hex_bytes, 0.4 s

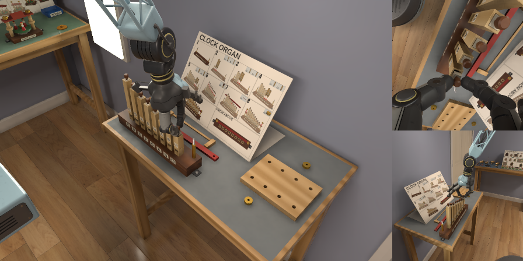R -59 633 701, 16 99 5, 35 -10 93, 11, tips 0 -19 176, 30 115 164, 0 15 178, -30 116 164. Camera 796, 0 68 73, 100 0 0

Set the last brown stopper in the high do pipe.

8107F28777FA80B7F8F41800800800800800800800800800800800800
